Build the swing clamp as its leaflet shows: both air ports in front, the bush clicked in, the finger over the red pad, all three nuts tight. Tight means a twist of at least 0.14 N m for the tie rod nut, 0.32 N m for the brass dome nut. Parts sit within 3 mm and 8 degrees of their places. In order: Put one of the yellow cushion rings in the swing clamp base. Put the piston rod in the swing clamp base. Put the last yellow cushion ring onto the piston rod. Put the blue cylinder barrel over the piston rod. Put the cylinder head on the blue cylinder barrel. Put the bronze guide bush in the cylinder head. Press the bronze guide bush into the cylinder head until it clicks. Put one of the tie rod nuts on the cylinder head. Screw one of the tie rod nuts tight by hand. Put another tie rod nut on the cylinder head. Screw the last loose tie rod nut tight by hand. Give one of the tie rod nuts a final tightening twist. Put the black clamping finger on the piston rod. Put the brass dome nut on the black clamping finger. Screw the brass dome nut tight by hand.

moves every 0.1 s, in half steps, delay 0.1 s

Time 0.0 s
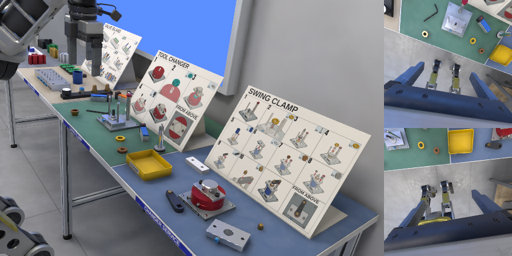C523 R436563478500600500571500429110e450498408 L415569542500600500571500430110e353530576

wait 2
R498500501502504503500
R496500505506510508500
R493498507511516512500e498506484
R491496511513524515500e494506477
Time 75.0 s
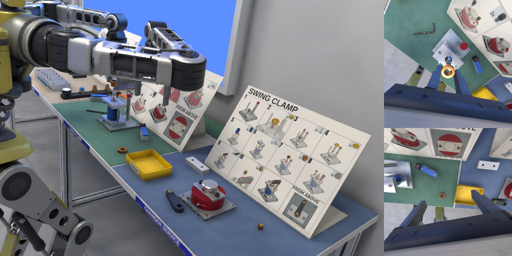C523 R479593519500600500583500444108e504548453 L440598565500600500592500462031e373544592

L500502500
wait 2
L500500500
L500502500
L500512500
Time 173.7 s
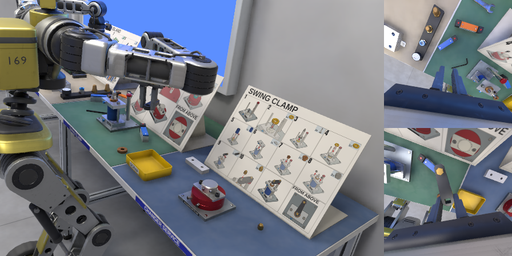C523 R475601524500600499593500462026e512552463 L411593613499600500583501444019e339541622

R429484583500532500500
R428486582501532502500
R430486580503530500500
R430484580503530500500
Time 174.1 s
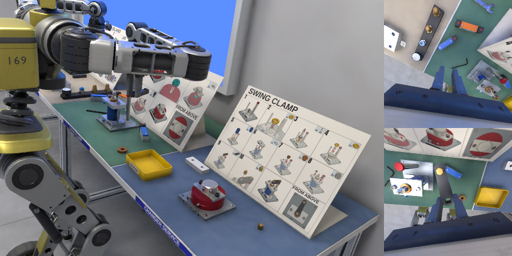C523 R460598542500600499582500442026e508551489 L411593613499600500583501444019e339541622

R431486582502530499500
R435498577502530499500e446486586
R442516567503526500500
R463532541503516500500
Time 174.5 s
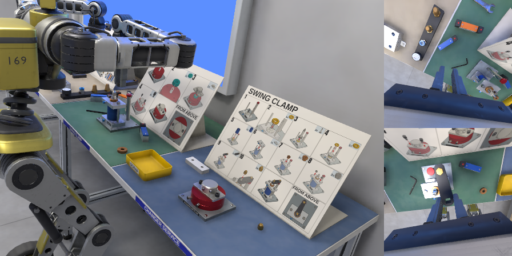C523 R445596559500600499567499426026e497549510 L410593613499600500583501444019e339541622

R486542518
R501530504
R503512500
R500502500500500500500
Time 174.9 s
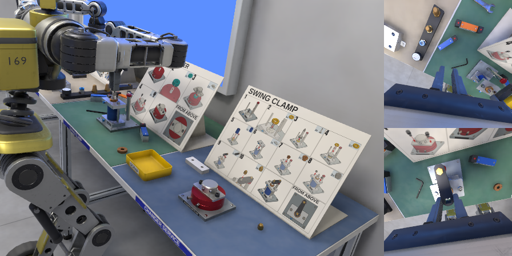C523 R440603565500600500561500421026e493552516 L411593613499600500583501444019e339542622

R500500500
hold
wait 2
R500500500
R499504498500502500500
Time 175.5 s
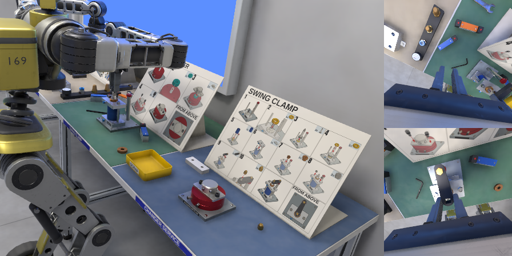C523 R440604565500600500561500421026e493552515 L410593613499600500583501444019e339542622

R499510498
R500516500
R500518500
R500518500
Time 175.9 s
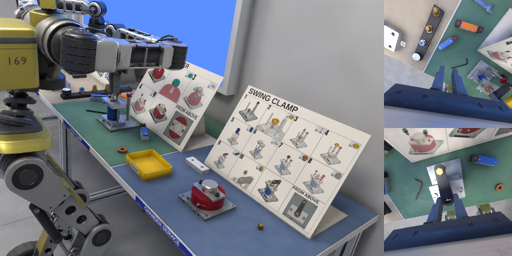C523 R440606565500600500561500420026e493554515 L410593613499600500583501444019e339542622

R500512500
hold
hold
R500502500500500500510
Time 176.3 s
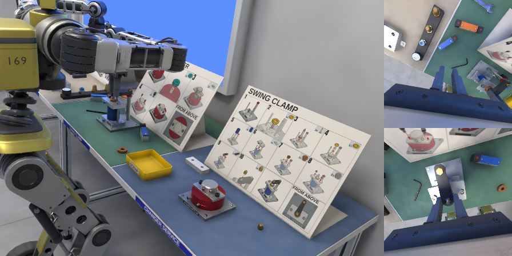C523 R440608565500600500561500420026e493555515 L410593613499600500583501444019e339542622

hold
hold
hold
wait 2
R500474497
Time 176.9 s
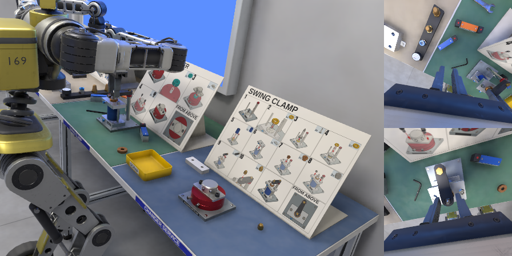C523 R440609565500600500561500420036e493555515 L410593613499600500583501444019e339542622

R507450493
R525442472502496499500
R547452449500490500500
R563476430500488500500
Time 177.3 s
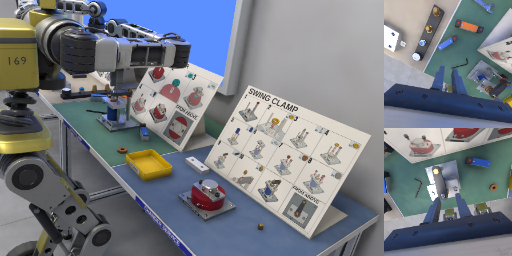C523 R443599561500600501562501422036e495551513 L410593613499600500583500444019e339542622

R571500421500486500500
R573510420498486501500e549500400
R575512419497486500497e543502392
R575512419499486498500e534508387
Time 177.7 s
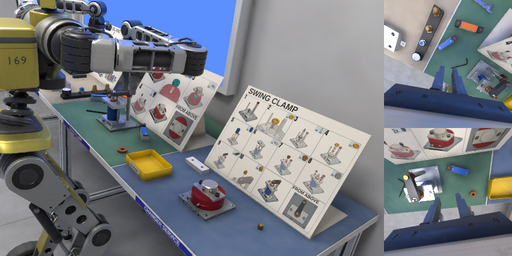C523 R459598544499600501570501428036e507550494 L411593613500600500583500444019e339541622

R574512417499486498500e525510381
R572510418500488500500e514504376
R573510420500488500500
R573510420497486500500
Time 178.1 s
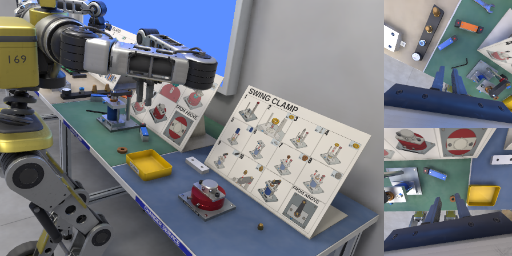C523 R474601527500600501577501436033e512552468 L411593613500600500583500444019e339541622

R573512420497486500500
R573512420499486498500
R575510419500486500500
R574510417500486500500
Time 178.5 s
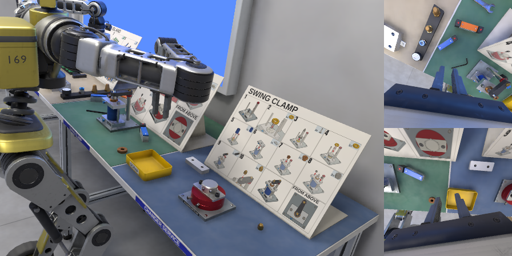C523 R490603509500600501583500444033e508552442 L410593613500600500583500444019e339541622

R573510420499488498500
R573510420499486498500
R575510419499486498497
R575512419499486498500
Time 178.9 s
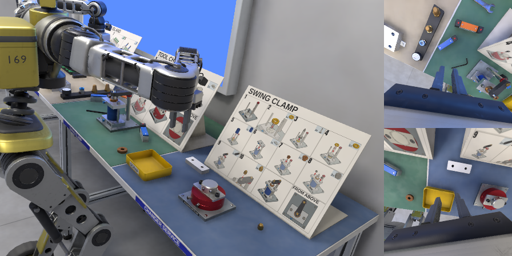C523 R506605492500600501588500453033e498551422 L410593613500600500583500444019e339541622

R572512418500486500500
R573510420500486500500
R573510420499486498500
R573510420499486498500
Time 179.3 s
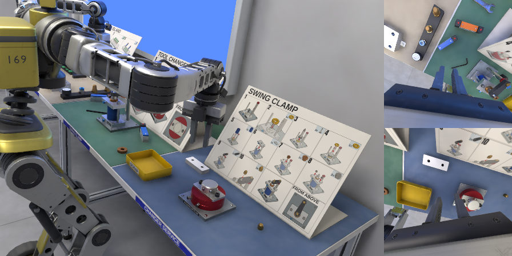C523 R522608474500600501592501462030e489549411 L410593613499600500583500444019e339541622

R573510420499486498500
R573510420499486498500
R573510420500486500500
R575510419500486500497
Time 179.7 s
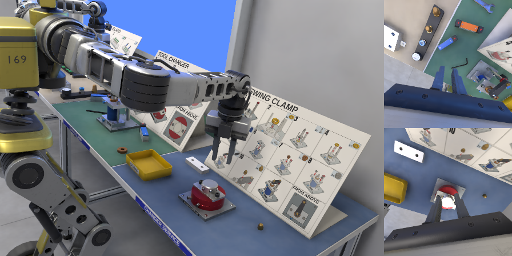C523 R537610457500600500596500471030e485548408 L410593613499600500583500444019e339541622

R575512419499486498500
R573512420499486498500
R571514421499486498500
R566526428499488498500
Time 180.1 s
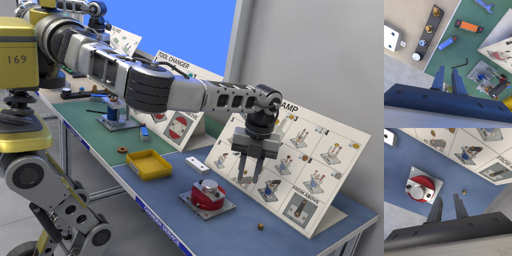C523 R553612439500600501598501481027e487549410 L410593613499600500583500444019e339541622

R558540441499490498500
R536550464499492498500
R515550487e516510515
R504532499e511500509
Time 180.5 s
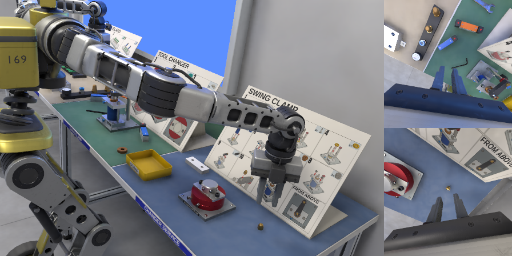C523 R563621428500600500599500488027e493552415 L411593613499600500583500444019e339541622

R502512503 L500500500
hold
hold
hold
R500512500500494500500
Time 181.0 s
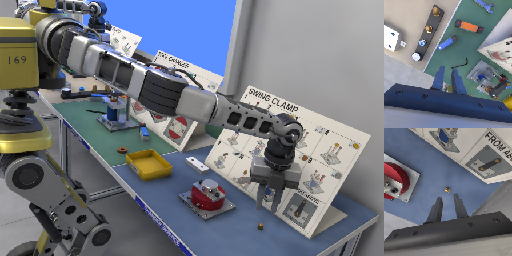C523 R563624429500600500599500488027e494552417 L410593613499600500583500444019e339541622

R500524500500486500500
R498536501500478500500
R498542501500474500500
R500544503500478500500
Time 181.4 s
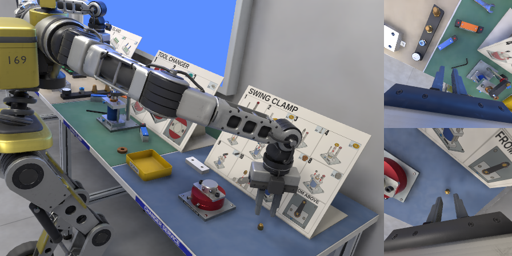C523 R563629429500600500600500497027e494553417 L410593613499600500583501444019e339541622

R500542503500486500500
R500534500
R500526500500498500500
R500514500
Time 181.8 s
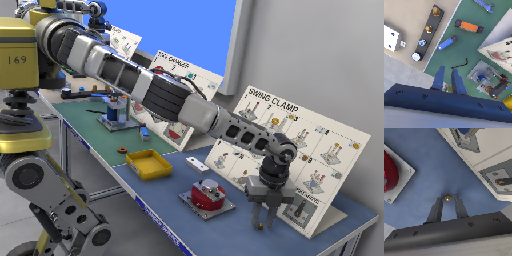C523 R563637429500600500600500508027e496556420 L410593613499600500583501444019e339541622

hold
hold
R500498500500500500473
hold
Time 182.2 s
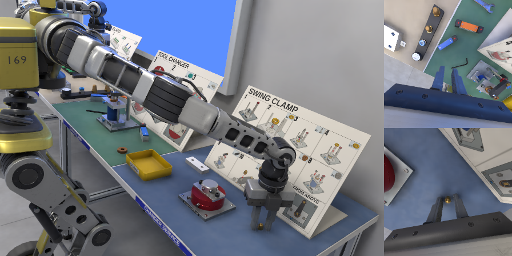C523 R563639429500600500600500509027e496557420 L410593613499600500583501444019e339541622

hold
hold
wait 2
R500474500
R500444500
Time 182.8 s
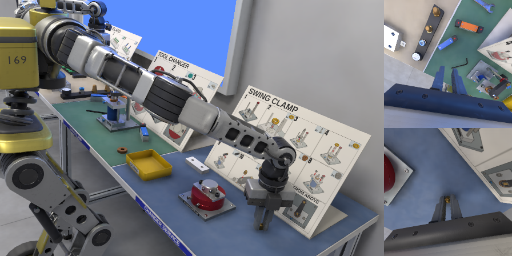C523 R563639429500600500600500509012e496557420 L411593613499600500583501444019e339541622

R500416500
R497404502
R485408516500492500500
R471426531500482500500
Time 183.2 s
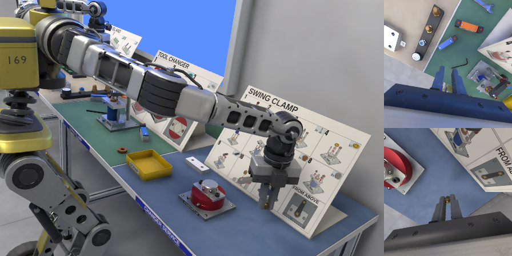C523 R562620429501600500600499509012e493552416 L411593613499600500583501444019e339541622

R458452548501474502500
R447474560501466502500
R442488567500462500500
R438492567498460501500
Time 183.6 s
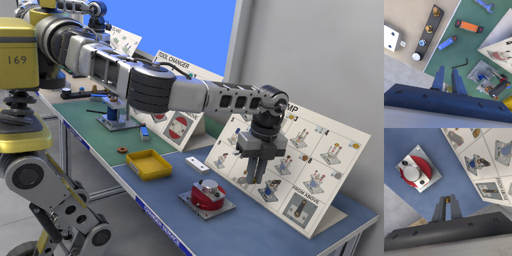C523 R553611440501600500595499530012e488549410 L411593613499600500583501444019e339541622

R437492570500460503500
R439492569501462502500
R439492569501462502500
R438492567501462502500
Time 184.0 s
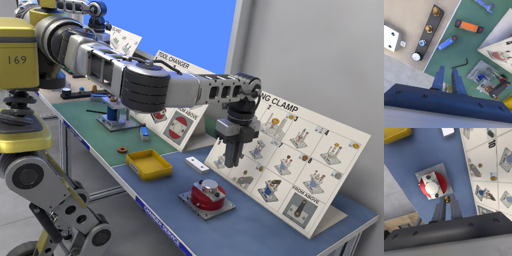C523 R540609455501600500583500556012e485548408 L410593613499600500583501444019e339541622

R437492570501462502500
R437490570501462502500
R439490569501460502500
R439492569500460500500
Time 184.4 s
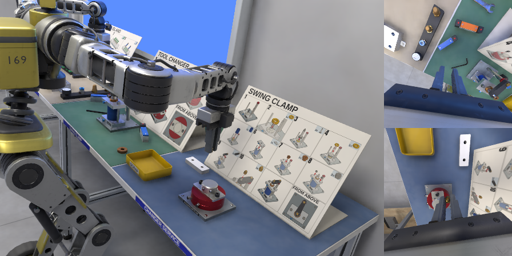C523 R526607470500600500563500577012e486548409 L410593613499600500583501444019e339541622

R439492569500462500500
R439492569501462502500e529502531 Le499500498
R439490569501462502500e535500534
R439490569500462500500
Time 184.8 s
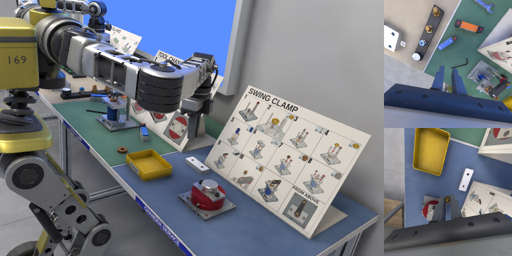C523 R513605484500600500538500592012e492549414 L410593613499600500583501444019e339541622

R438492567498462501500
R439490569500462500500
R438490567501462502500
R439490569501462502500
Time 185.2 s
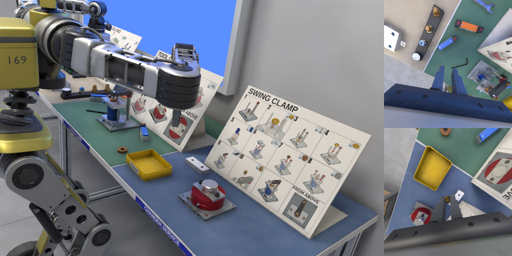C523 R500603499501600500511500599012e501551425 L411593613499600500583501444019e339541622

R439492569500462500500e539498585
R439492569500462500500
R439490569501460502500
R439490569501460502500
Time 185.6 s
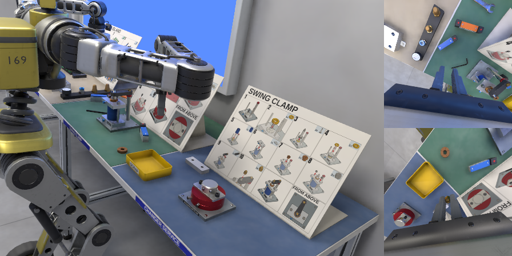C523 R486601514500600500482500598012e509551443 L410593613499600500583501444019e339541622

R439490569500462500500
R439490569502462499500
R439490569503462500500
R438492567501462502500
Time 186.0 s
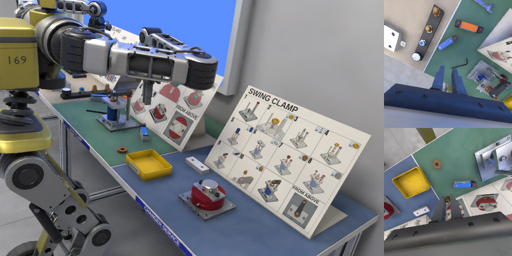C523 R473599529501600500454500589012e512551466 L410593613499600500583501444019e339541622

R438492567500462500500e485488599
R439490569500462500500
R439490569500462500500
R439490569501462502500
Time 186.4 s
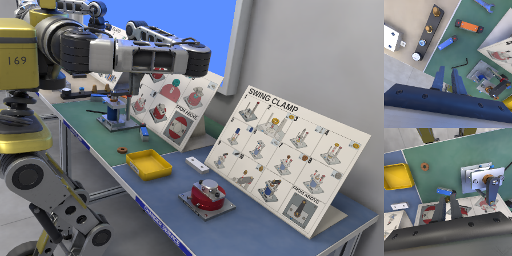C523 R460597543500600499431501573012e509549488 L410593613499600500583501444019e339541622

R439490569503462500500
R439490566503462500500
R442496564500462500500
R449506556500464500500
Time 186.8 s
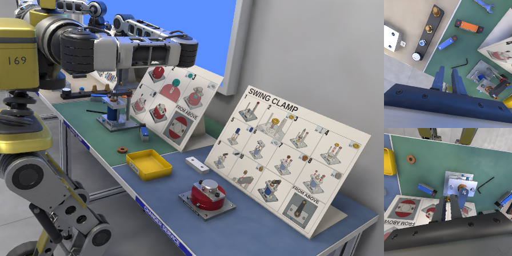C523 R447595558500600500414500550012e500548506 L410593613499600500583501444019e339541622

R465526537501478502500
R483538517
R496530505
R500512503502500499500
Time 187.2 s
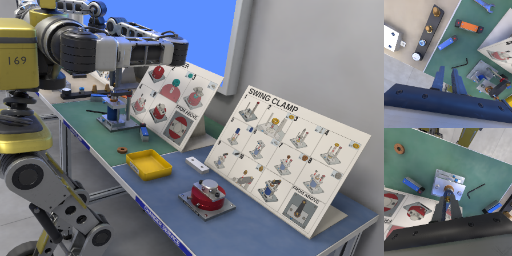C523 R441601565500600500408500538012e493550515 L411593613499600500583501444019e339541622

hold
hold
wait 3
R499504498
R497508500
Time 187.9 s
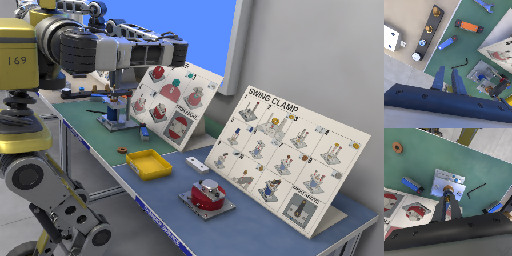C523 R441601565500600500408500538012e493551515 L410593613499600500583501444019e339541622

R497514500
R498516501
R500510500
hold
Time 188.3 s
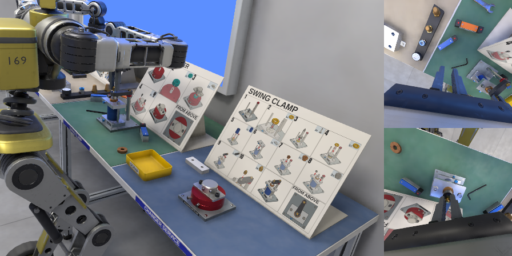C523 R440604565500600500408500538012e493552516 L410593613499600500583501444019e339541622

hold
R500502500500544500500
R500502500500588500500e500498500
R500502500500606500500
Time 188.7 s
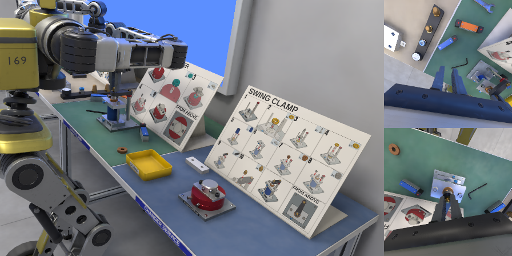C523 R440604565500600500413500549012e493553515 L410593613499600500583501444019e339541622

R500502500500606500500
R500502500500606500500
R500502500500606500500
R500502500500606500500
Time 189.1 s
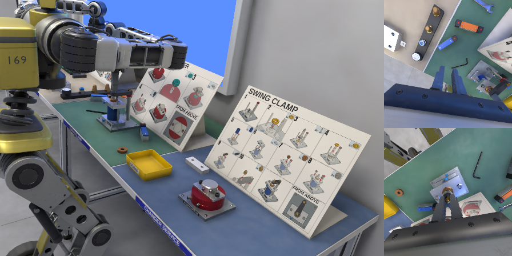C523 R440604565500600500472500596012e493553516 L410593613499600500583501444019e339541622

R500502500501606502500
R500502500501606502500e500500500
R500502500500608500500
R500502500498608501500
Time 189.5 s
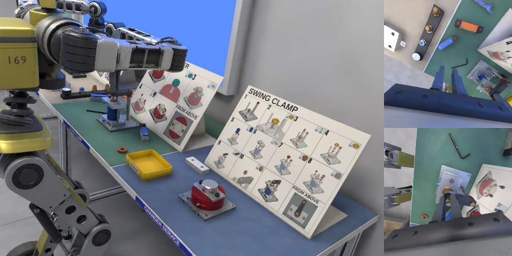C523 R440604565500600501548499588012e493554515 L410593613499600500583501444019e339541622

R499502498501606502500
R499502498500606500500
R500502500500606500500
R500502500498606501500
